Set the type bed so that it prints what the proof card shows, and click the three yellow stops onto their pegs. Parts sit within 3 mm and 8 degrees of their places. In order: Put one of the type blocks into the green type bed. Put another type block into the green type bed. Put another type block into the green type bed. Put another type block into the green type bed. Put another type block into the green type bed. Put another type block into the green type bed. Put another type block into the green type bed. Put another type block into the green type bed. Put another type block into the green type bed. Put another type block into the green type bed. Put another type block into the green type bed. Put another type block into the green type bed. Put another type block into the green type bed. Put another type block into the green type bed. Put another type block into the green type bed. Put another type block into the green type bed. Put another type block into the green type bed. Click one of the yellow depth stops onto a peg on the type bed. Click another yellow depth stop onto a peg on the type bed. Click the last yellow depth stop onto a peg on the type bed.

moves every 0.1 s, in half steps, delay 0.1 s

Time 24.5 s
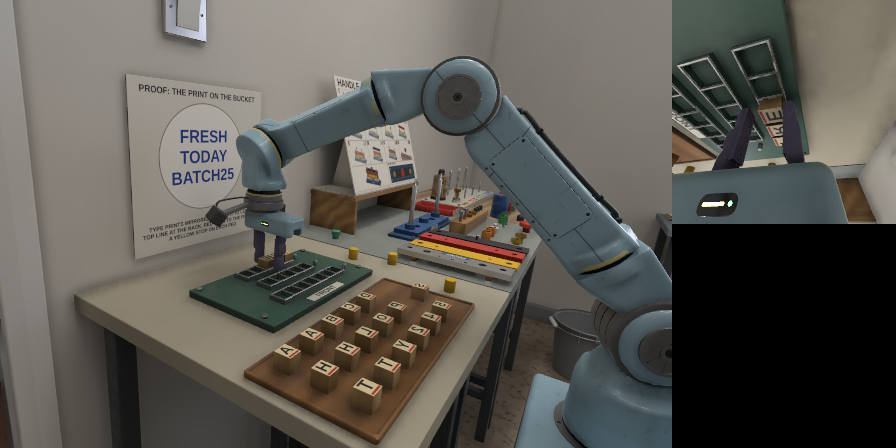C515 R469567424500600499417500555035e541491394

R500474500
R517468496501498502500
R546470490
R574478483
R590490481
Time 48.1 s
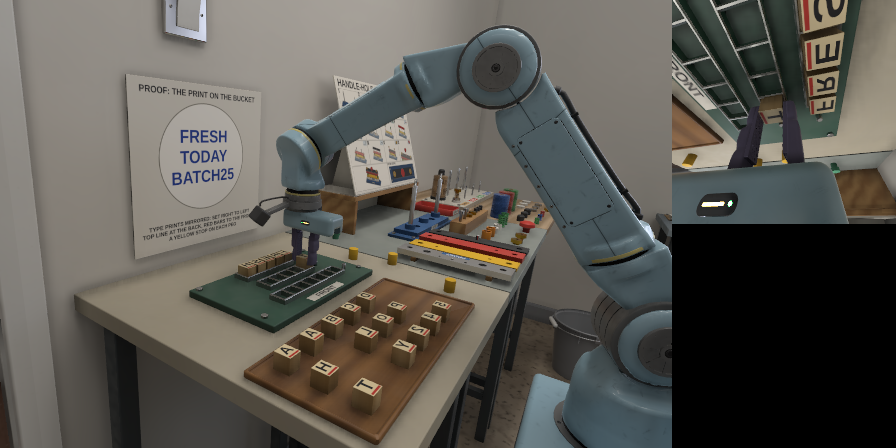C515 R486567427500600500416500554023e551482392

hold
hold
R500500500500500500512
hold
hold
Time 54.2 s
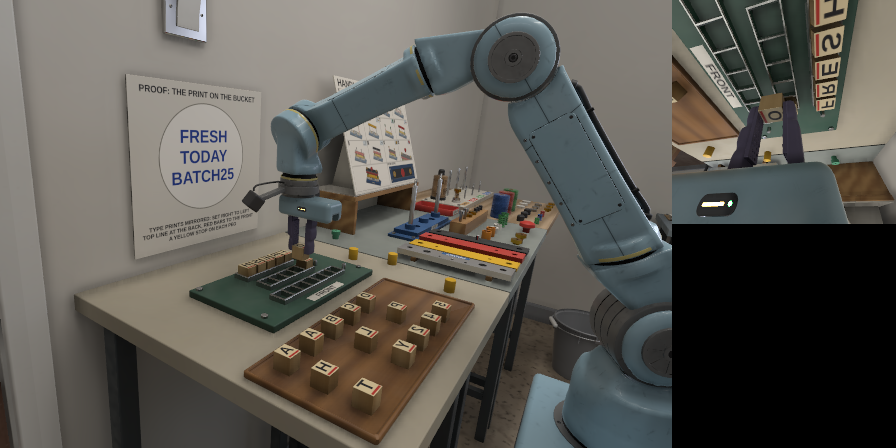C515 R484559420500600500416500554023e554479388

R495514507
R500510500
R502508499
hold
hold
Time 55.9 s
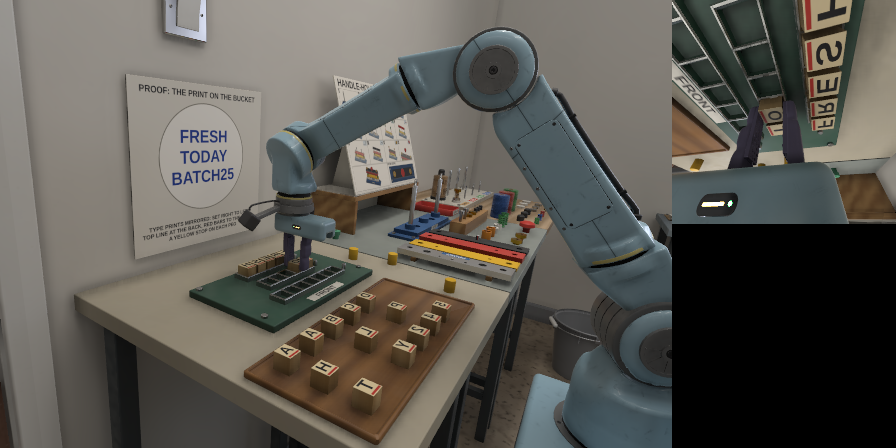C515 R483567422501600500416501554023e550483391

hold
hold
hold
R498494501
R497486503
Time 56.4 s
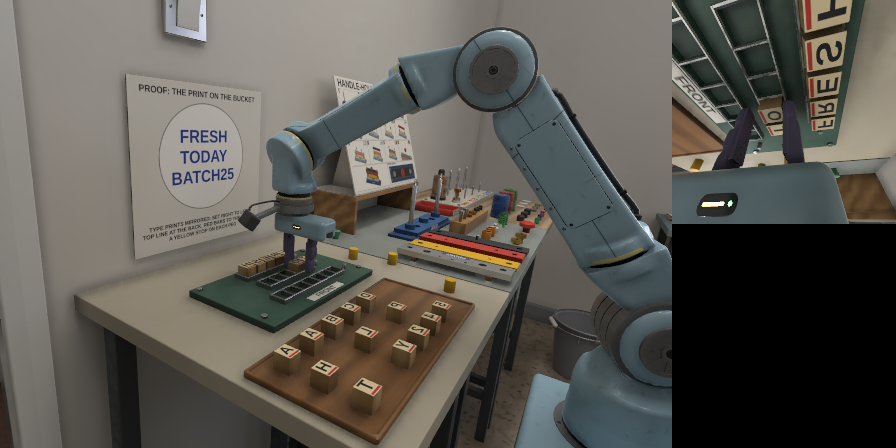C515 R483567422501600500416501554035e550483391

R498476501
R510470490
R530470470
R549478455
R560488443
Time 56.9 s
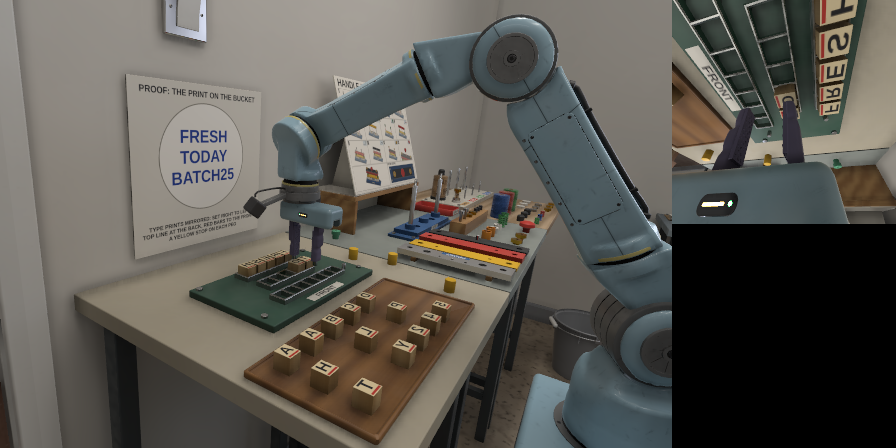C515 R487561418501600500416501554035e554479389

R564494440500498500500
R566498436
R564500440
R563502441500500500500
R553504451
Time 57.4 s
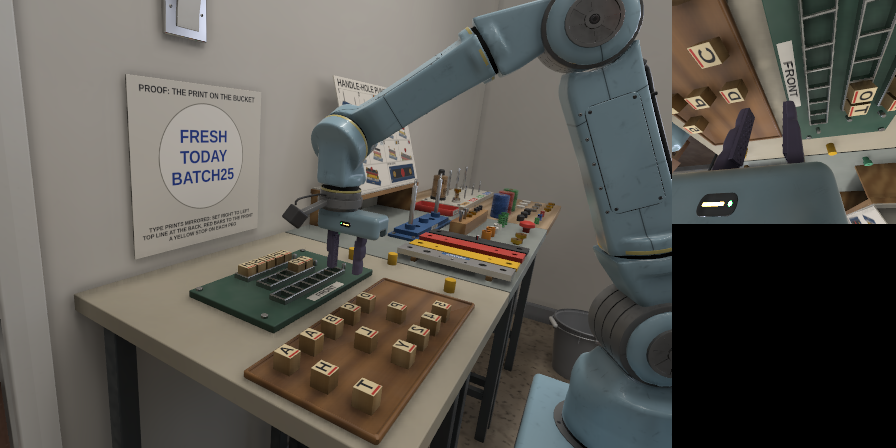C515 R504560402500600500416500554035e570470380

R539508463500498500500
R524512478
R510514490
R502512499
R500508500
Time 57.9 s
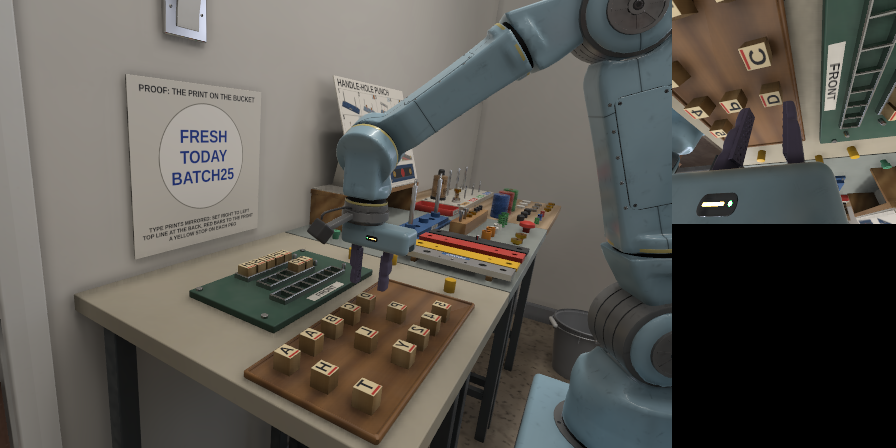C515 R512563395500600500415500553035e577466377

R500504500
hold
hold
hold
R502508499
R502516499500502500500
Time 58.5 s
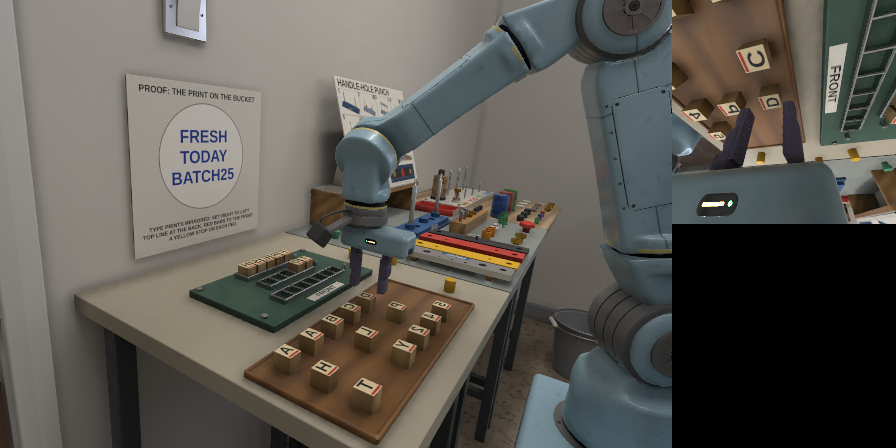C515 R512563395500600500415500553035e577467377

R502522499
R502522499
R502518499
R502512499
R502506499
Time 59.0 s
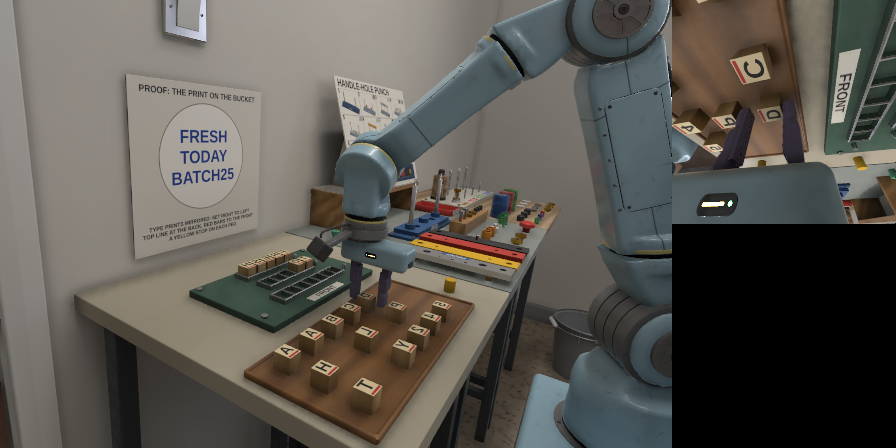C515 R512569395500600500416500554035e574468377

hold
hold
R500500500500500500486
hold
hold
hold
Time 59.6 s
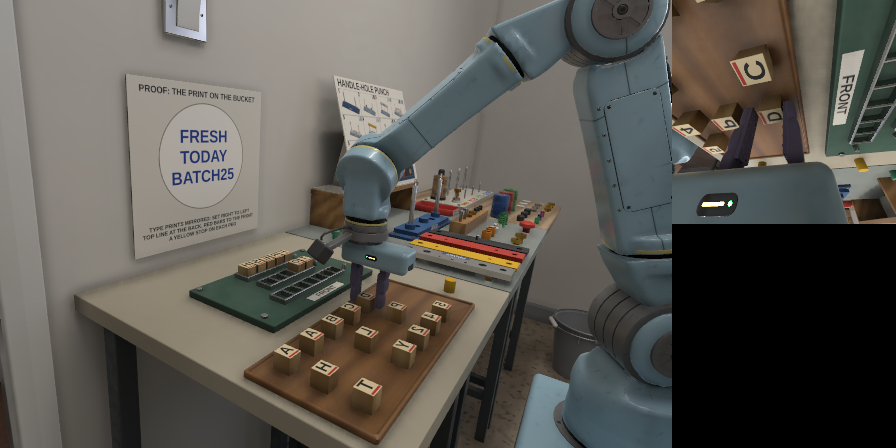C515 R512569394500600500416500554025e574468377

hold
hold
R500490500500500500497
R498478501
R494464505
R483456511
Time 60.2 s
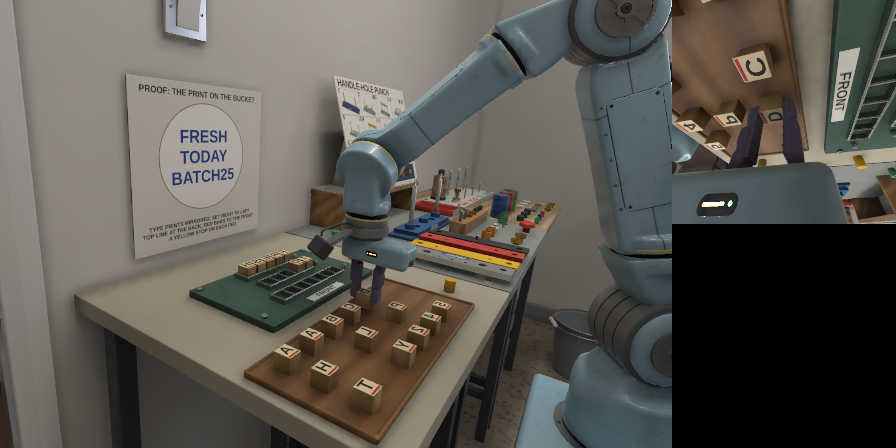C515 R512567394500600500416500554023e575467377

R459458529
R434468546
R419484556
R414494560500502500500
R416504558
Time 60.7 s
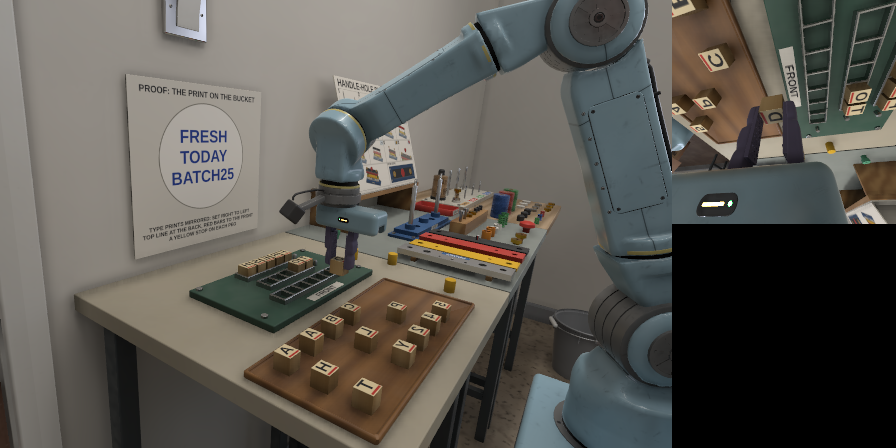C515 R499557403500600500416500554023e568470380

R421506555
R439510542
R457514530
R477518516
R493518504
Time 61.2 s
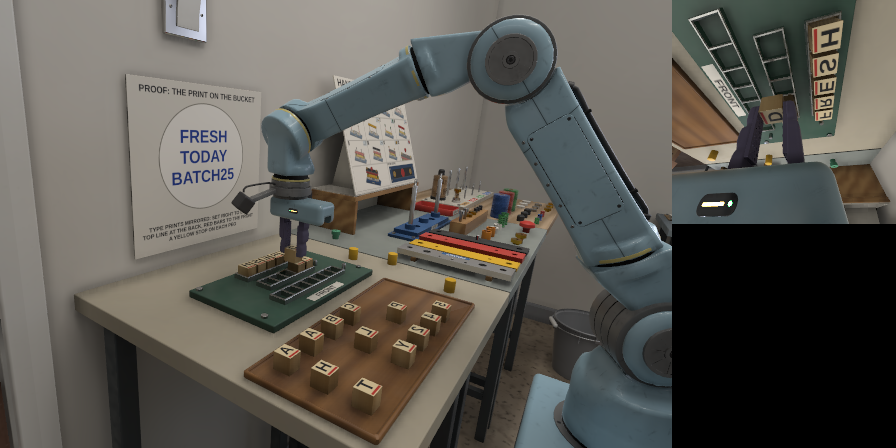C515 R481559416500600500416500554023e551481387

R499512498
R500506500
R500502500
hold
hold
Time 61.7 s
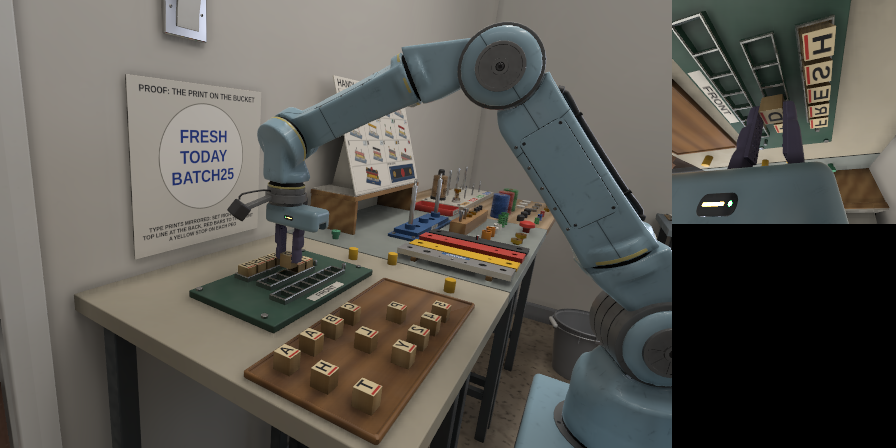C515 R480562417500600500416500554023e550482388

hold
R499508498
R499514498500502500500
R499518498
R500518500
R500516500
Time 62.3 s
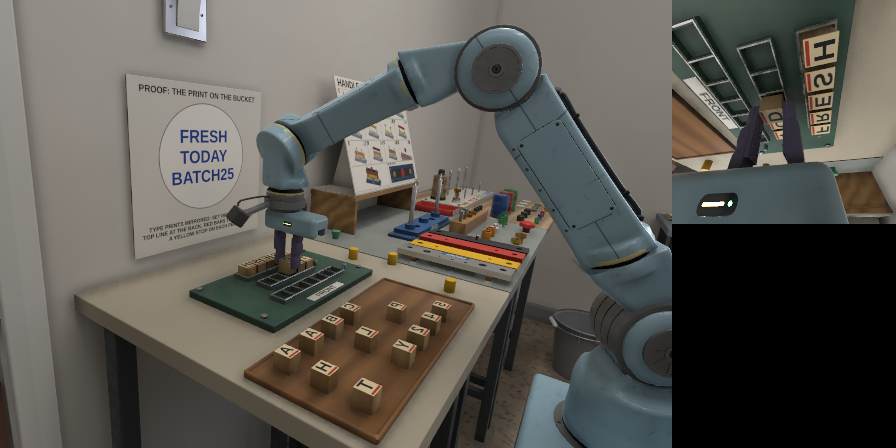C515 R480565417500600500416500555023e549483388

R500512500
R500508500
hold
hold
R500500500500500500512
hold
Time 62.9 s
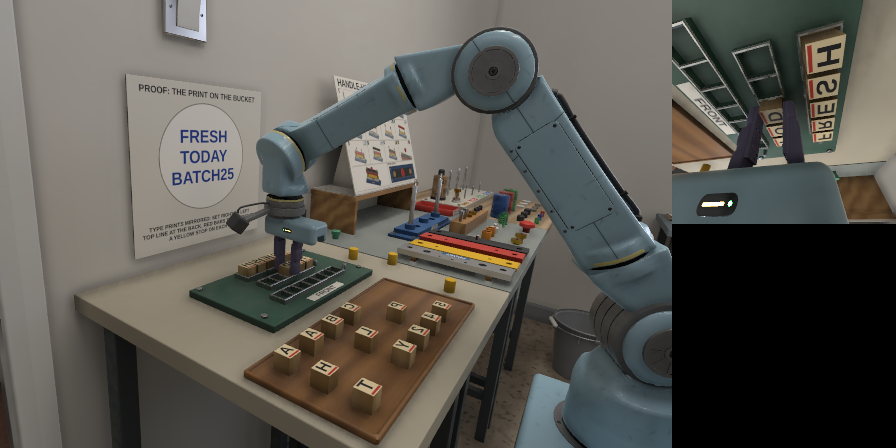C515 R480567417500600500416500555023e548483388

hold
hold
hold
R498496501
R497490503
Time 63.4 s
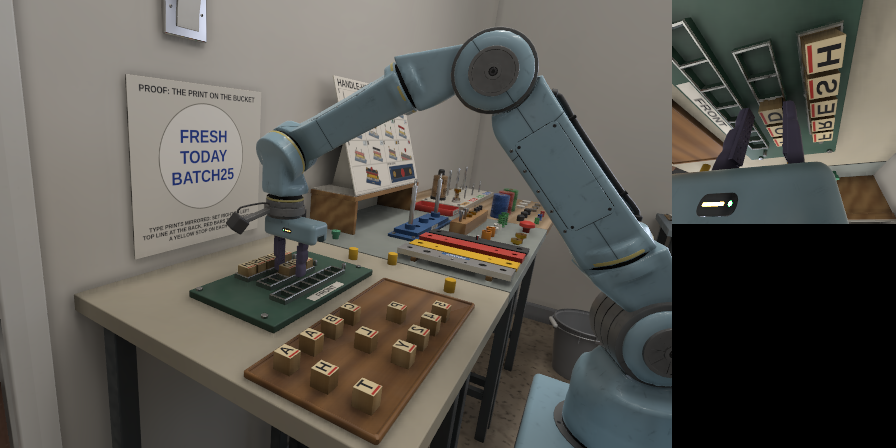C515 R480567417500600500416500555035e548483388

R498480501
R501470494
R509468470500498500500
R514474442
R520484417
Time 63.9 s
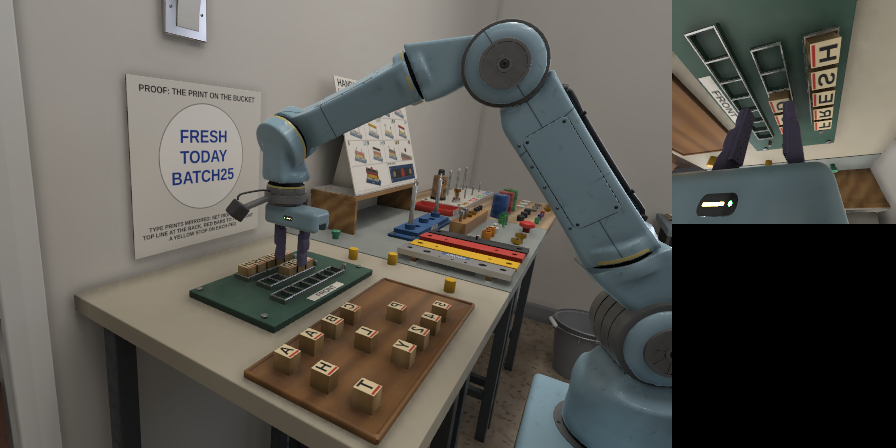C515 R480561413500600500416500554035e550481386

R524494406
R526498402
R524498403500498500500
R524500400
R524500403
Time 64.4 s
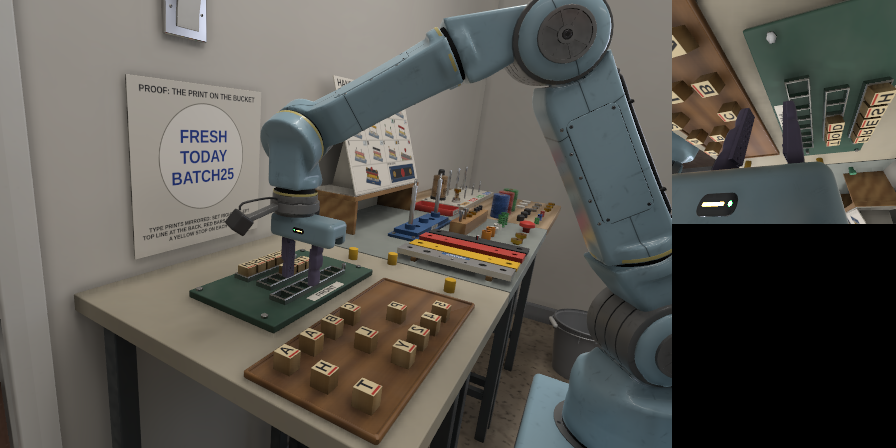C515 R486560390500600500416500554035e559475375

R523500409
R521502418
R517506435
R512510451
R505514475
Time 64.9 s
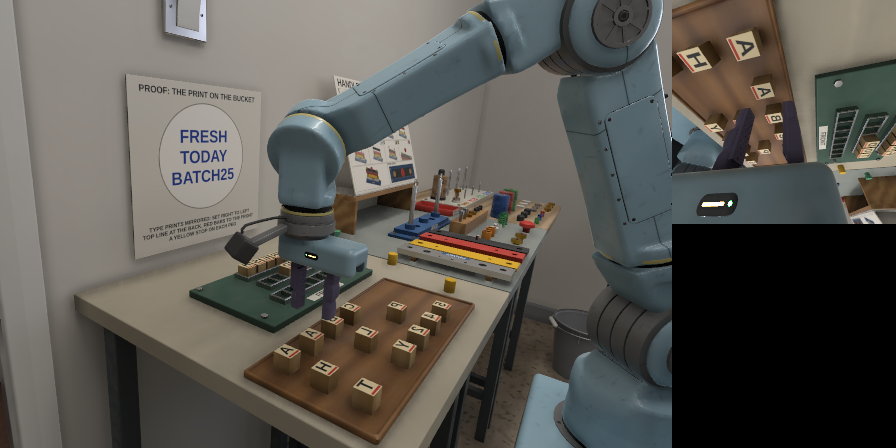C515 R492560366500600501416499554035e564472367

R501514492
R500510500
R500506500500498500500
hold
hold
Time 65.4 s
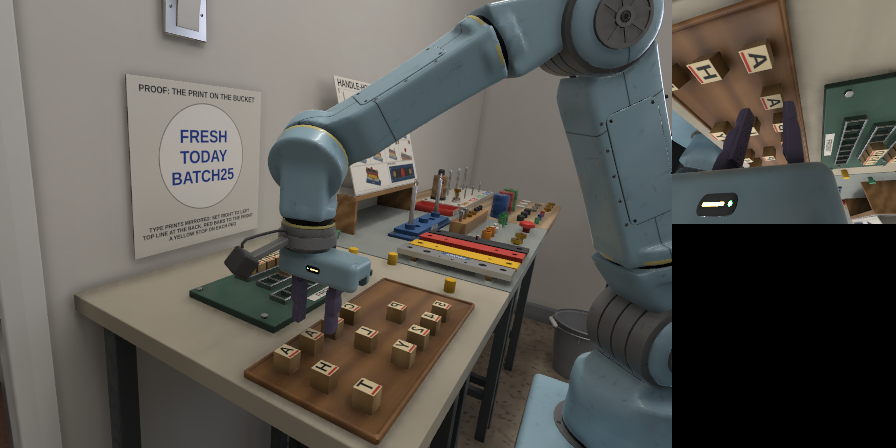C515 R492563363500600500415500553035e563472366

hold
R500508503
R500516503
R501522502
R502524499
R502520499
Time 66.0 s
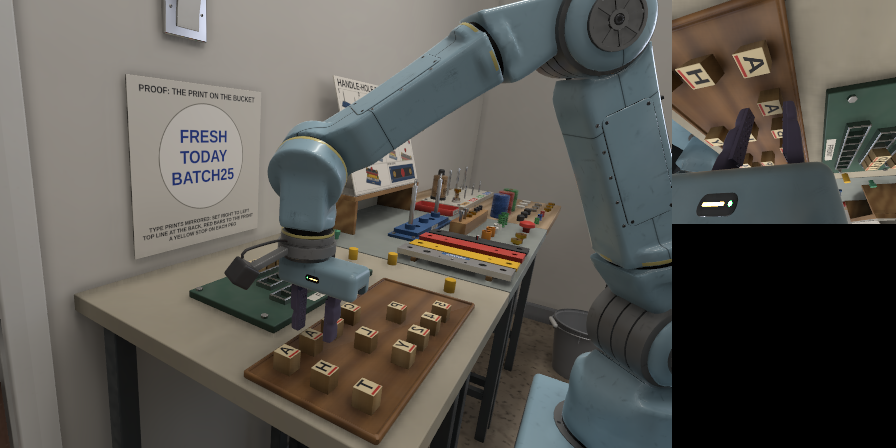C515 R493567364500600500415500553035e562473365

R502512499
R502504499
R502502499
R502500499500500500486
R500500500
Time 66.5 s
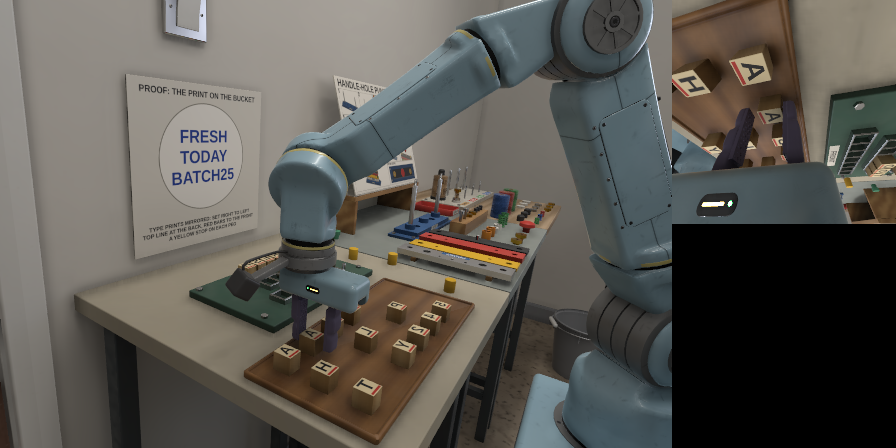C515 R493569363500600500415500553035e561474365

hold
hold
R500500500500500500496
hold
hold
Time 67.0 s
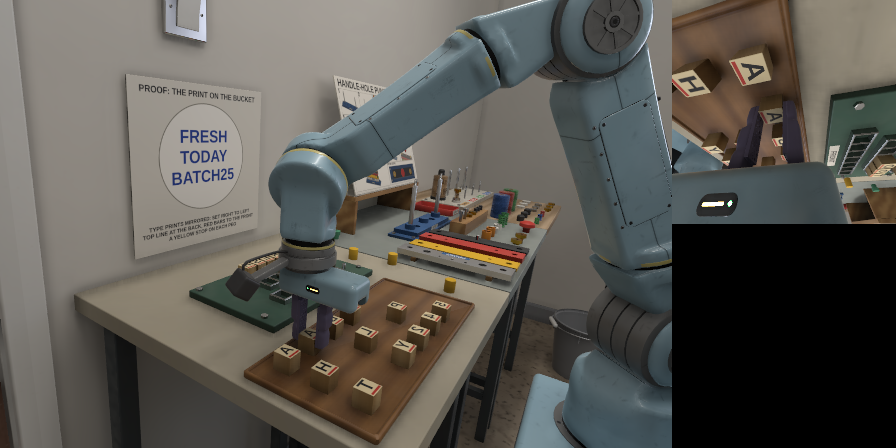C515 R493569363500600500415500553023e561474365

R500490500
R501478502
R498464507
R492456519
R482458548
R474466576
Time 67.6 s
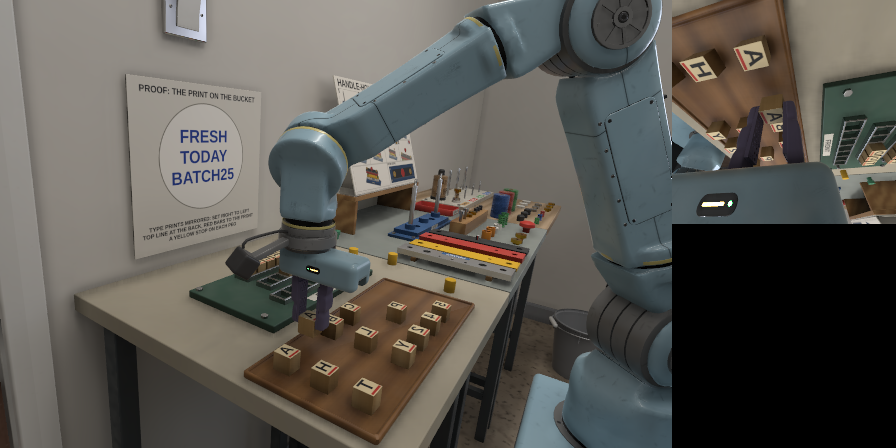C515 R492562365500600500415500553023e564472366

R468482593500502500500
R467494599
R465502603
R465502603e462524549
R466502595500502500500
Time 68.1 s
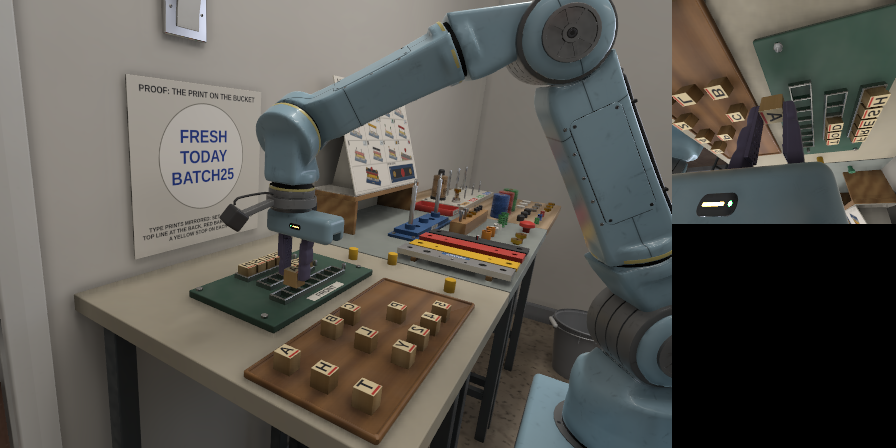C515 R484558390500600500416500554023e558475375

R470504589
R476510569
R483514552
R490516526
R496516508
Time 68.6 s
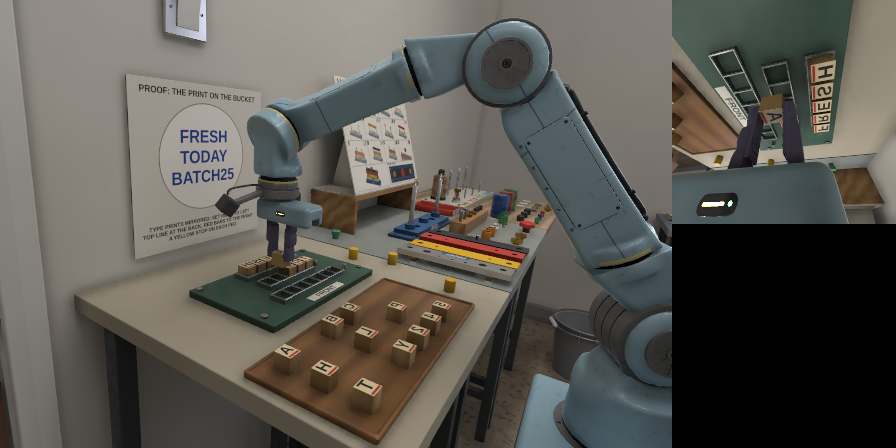C515 R477559411500600500416500554023e549482385

R500512500
R502506499
hold
hold
R500502500
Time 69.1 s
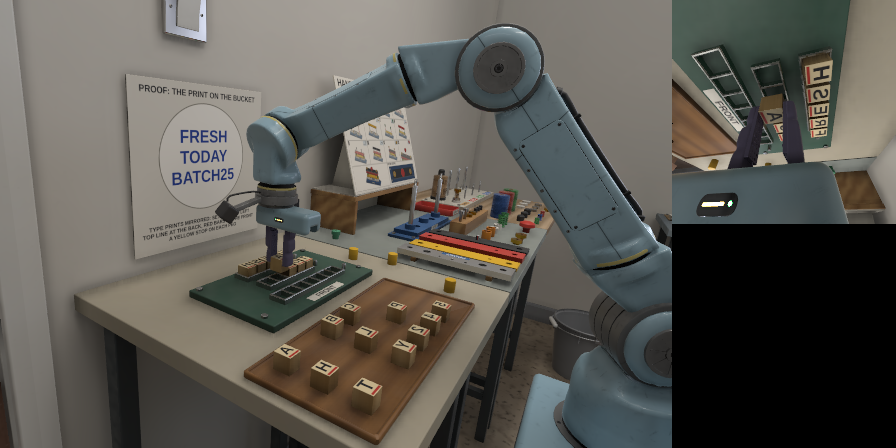C515 R477562412500600500416500554023e548483386

hold
hold
R499506498
R499514498500502500500
R499520498
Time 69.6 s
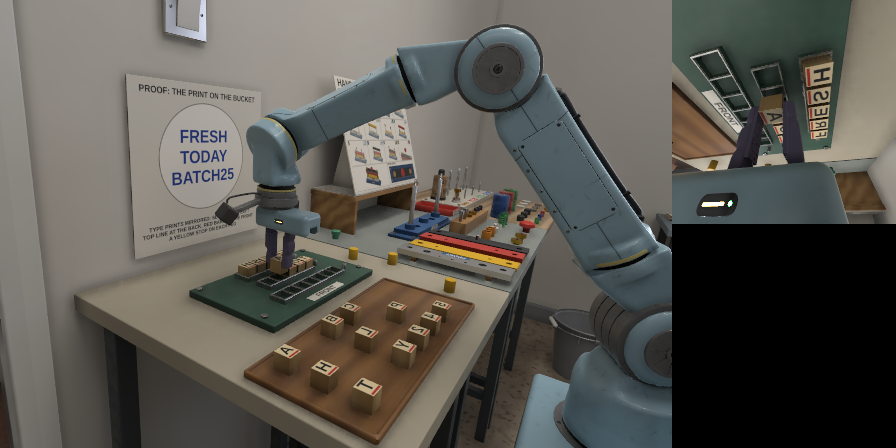C515 R476563412500600500416500554023e548483386

R500518500
R500516500
R500512500
R500508500
hold
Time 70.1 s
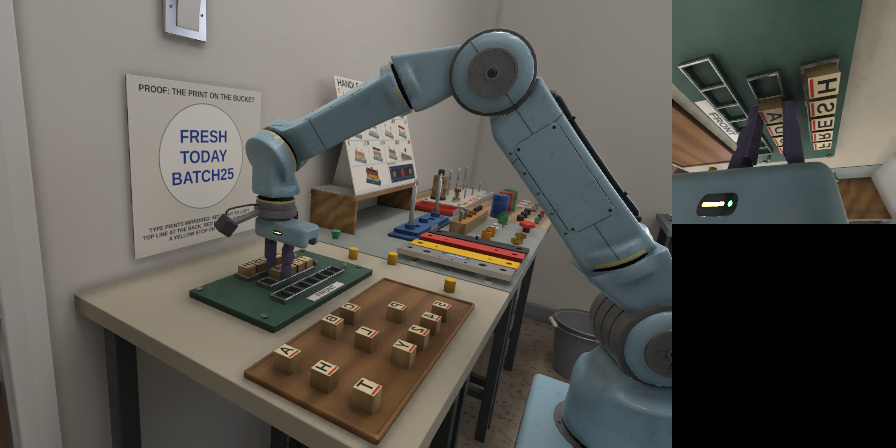C515 R476567412500600500417500555023e547484386

hold
R500502500500500500512
hold
hold
hold
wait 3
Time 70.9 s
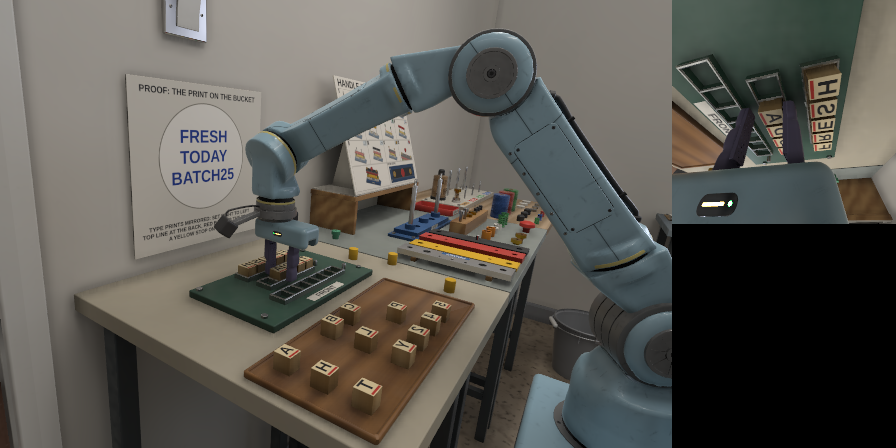C515 R476568412500600500417500555035e546484386

hold
R500496500
R498494501
R498484501
R498474501
R511468486
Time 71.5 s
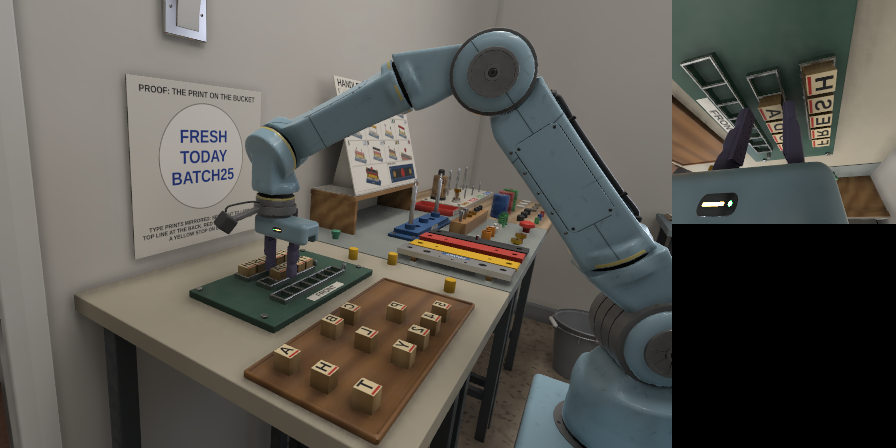C515 R476565412500600500416500555035e547484386

R531472465
R550478444
R562488431500498500500
R568496422
R568498422
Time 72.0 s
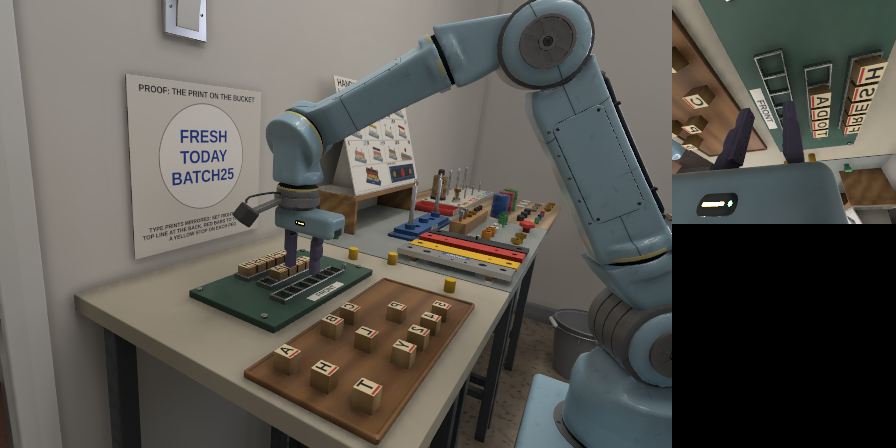C515 R488560399499600500416499554035e557476380

R568500422
R567498424
R568500422
R568500422
R566500426499498498500
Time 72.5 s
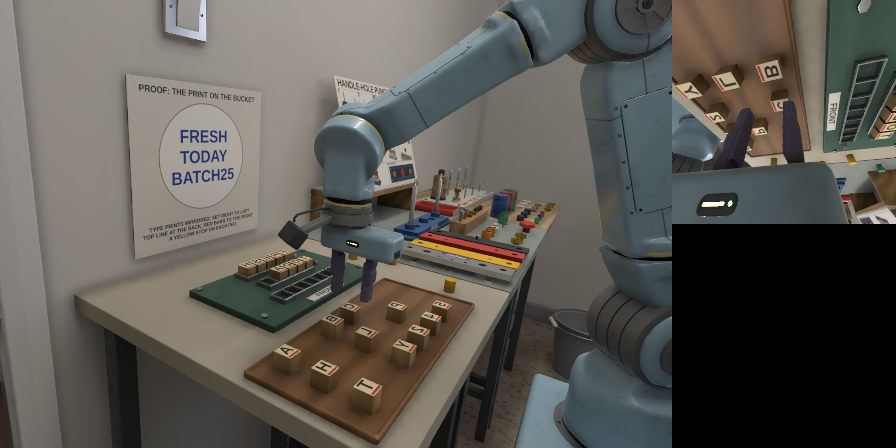C515 R504560380499600500416499554035e574468372

R562500431
R553504439
R540508451
R524512473
R511514488
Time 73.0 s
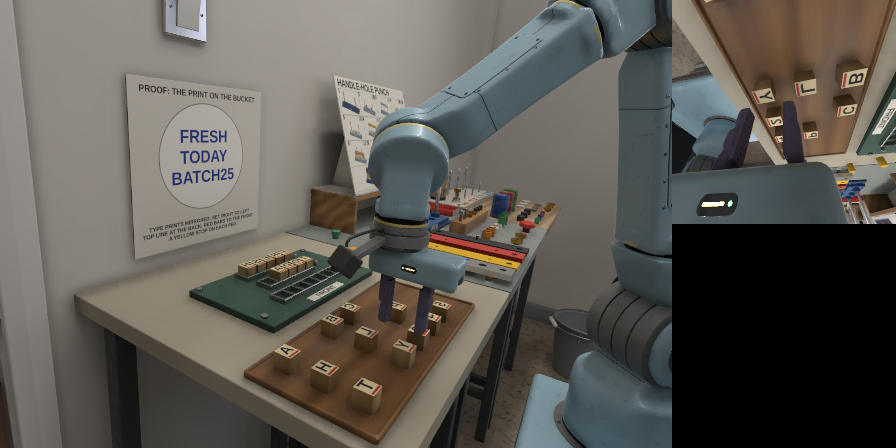C515 R519561362500600500416500554035e586464369

R500512497
R500510500
hold
hold
hold
R502508499
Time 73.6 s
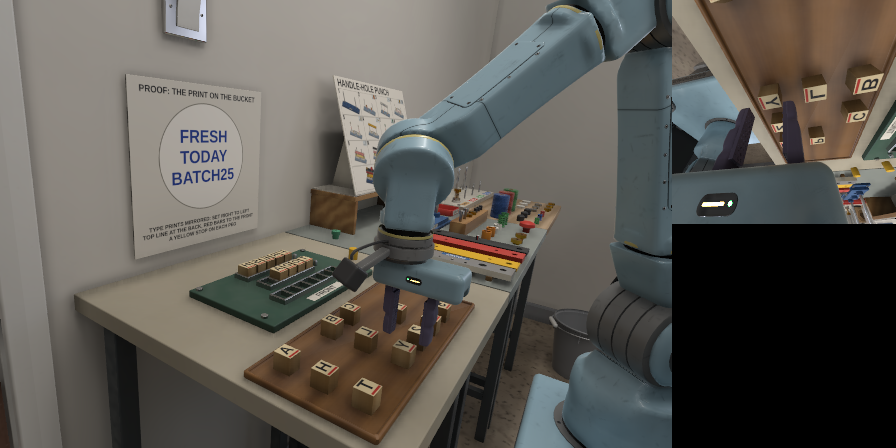C515 R521563361500600500416500554035e586464368

R503516497501498502500
R503522497
R504522499500500500500
R503518500
R502512499
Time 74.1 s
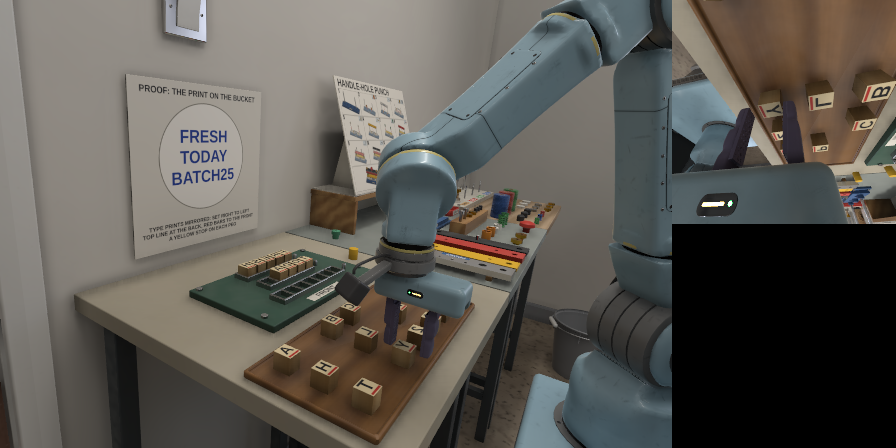C515 R521567360499600500415499553035e584465368

hold
hold
hold
R500500500500500500486
hold
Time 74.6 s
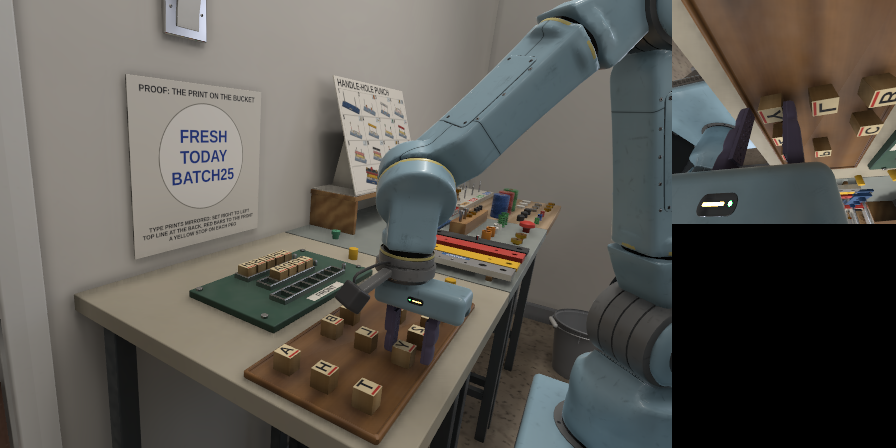C515 R522569360500600500415500553035e583465368

hold
hold
hold
R500500500500500500497
hold
hold
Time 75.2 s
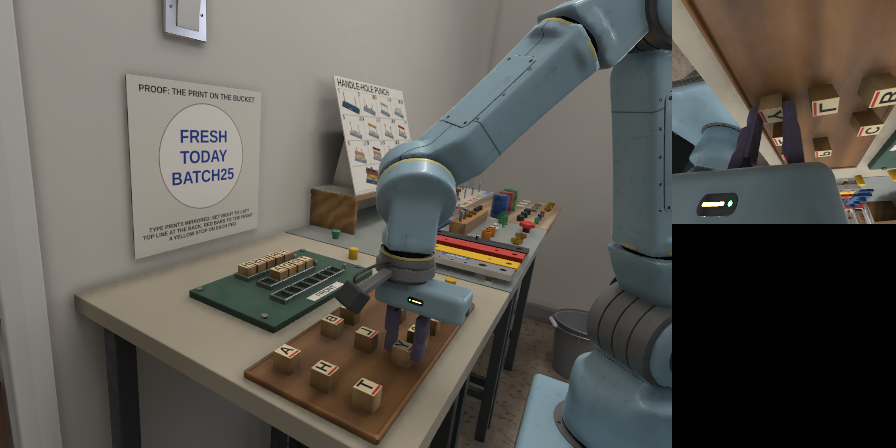C515 R522569360500600500415500553023e583465368

R500492500
R498480501
R495466504
R489458512
R470458530
R448464547
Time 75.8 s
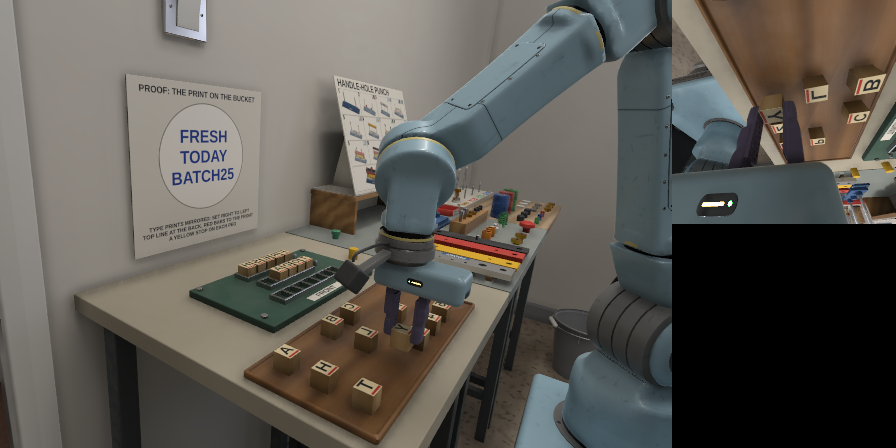C515 R521563361500600500415500553023e586464369

R436480560
R431492567
R428500569
R429502568
R428502569500502500500
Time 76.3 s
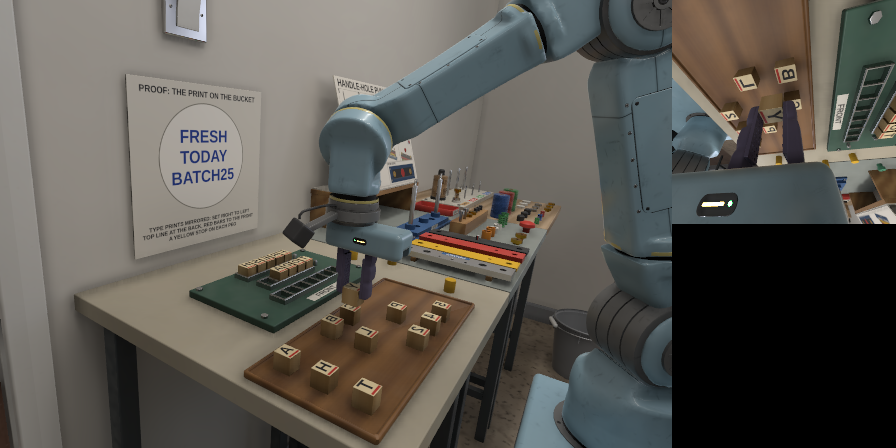C515 R504557377500600500415500553023e575467371

R429500568
R428500569
R429502568
R431504564
R439504558
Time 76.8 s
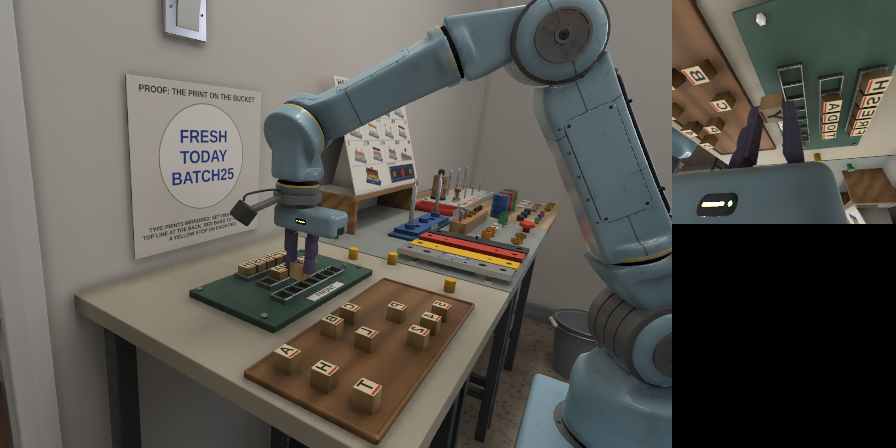C515 R485558396500600500416500554023e557476378

R453510546
R467516532
R483518517
R494516505
R500510500
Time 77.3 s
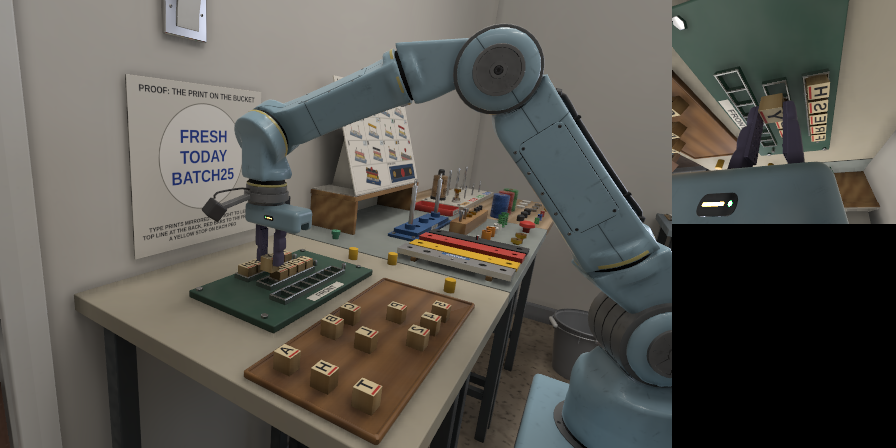C515 R473561406500600500416500554023e547484383

R500506500
hold
hold
hold
R500506500
R500514500
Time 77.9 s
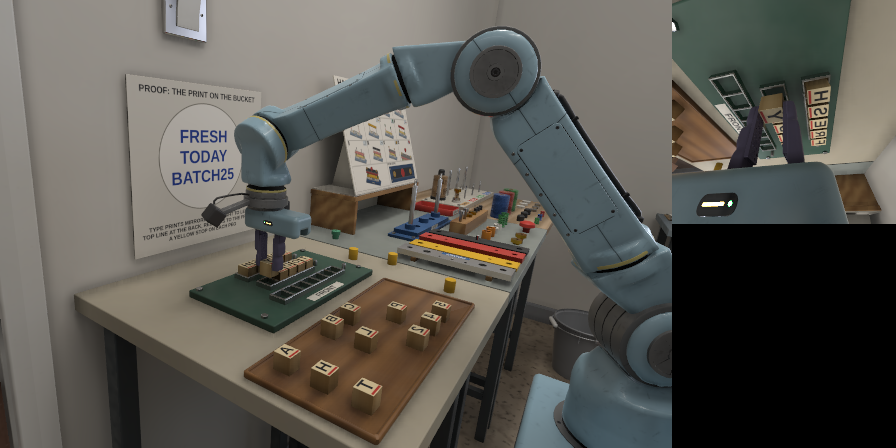C515 R473562407500600500416500554023e546484384

R500520500
R500518500
R500516500
R500512500
hold
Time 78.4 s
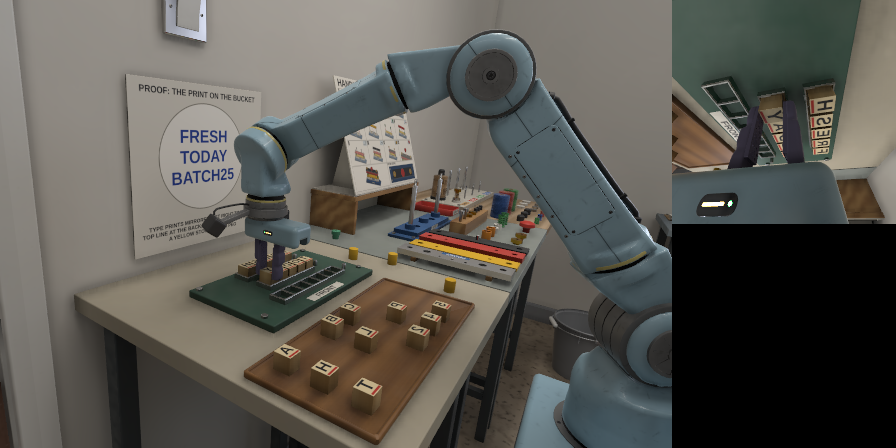C515 R473567407500600500416500554023e545485384

R500502500
hold
hold
R500500500500500500512
hold
hold
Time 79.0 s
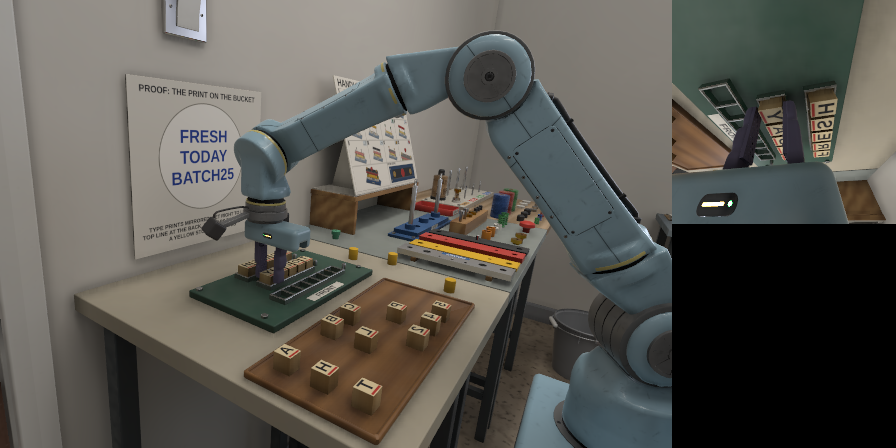C515 R473567407500600500416500554032e545485384

hold
hold
R498496501
R498486501
R498474501
R508468488
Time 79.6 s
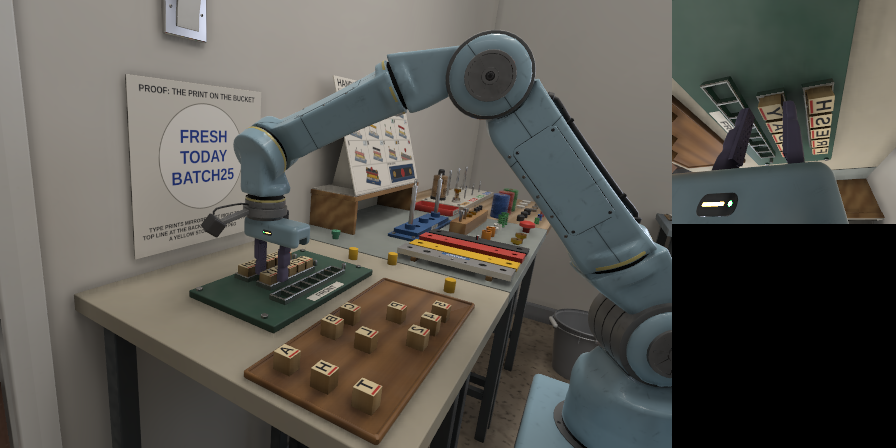C515 R473565407500600500416500554035e545485384

R526470466
R544476443
R555488432
R559496426500498500500
R560498422
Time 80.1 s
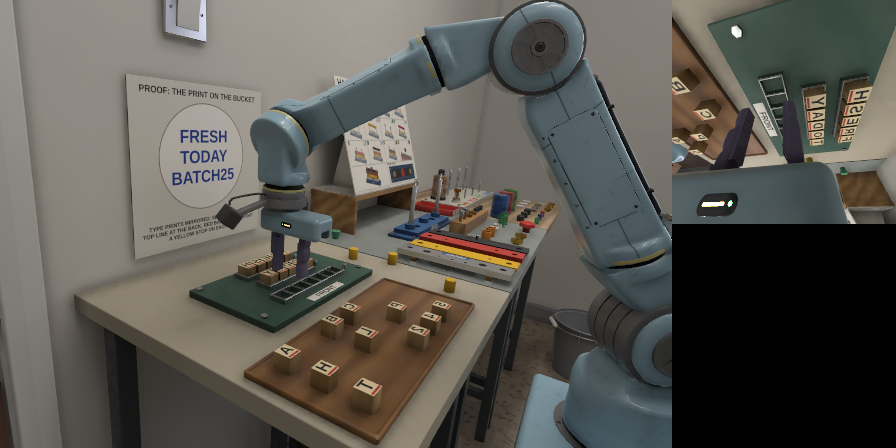C515 R483560394500600500416500554035e554478378

R560500425
R555502432
R547504441
R534508457
R523514474
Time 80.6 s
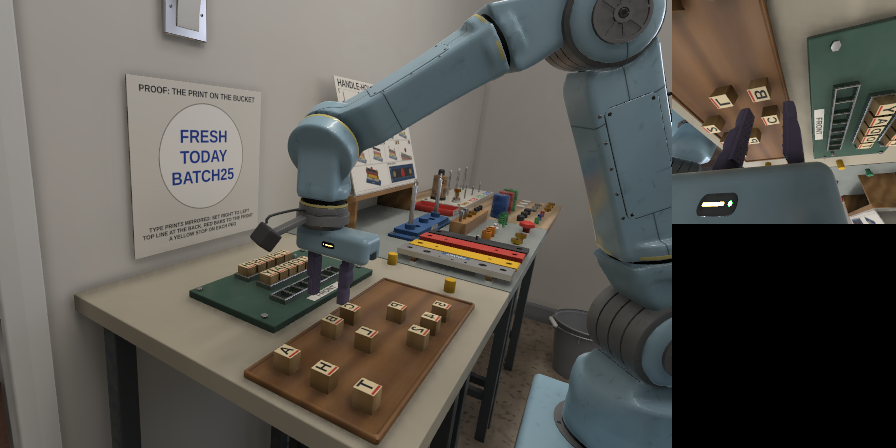C515 R496560377499600500415499553035e568470371

R510516487500498500500
R500512497
R500508500
hold
R500502500
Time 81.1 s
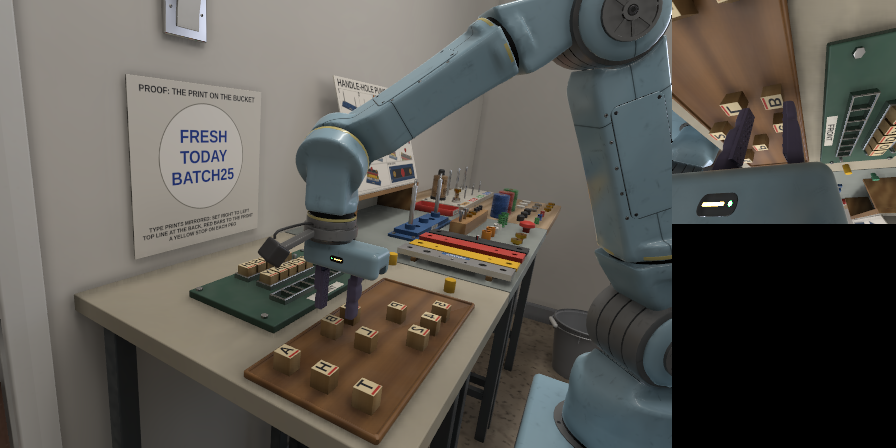C515 R499563374499600500415499552035e569470370

hold
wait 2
R498508501502502499500
R498516504
R500522503
R503522500
